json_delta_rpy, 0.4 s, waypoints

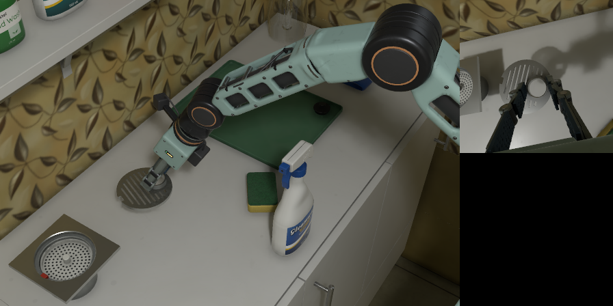R 712 209 134, 48 10 -87, 19 -98 -1, 42. Base. Camera -2 780 1078, 48 -53 -70, -75 -66 -1

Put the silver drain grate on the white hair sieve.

{"arm": {"position": {"x": 14.5, "y": 148.9, "z": 3.8}, "rotation": {"roll": 0.6, "pitch": -0.2, "yaw": 17.3}, "grip": 0.23}}
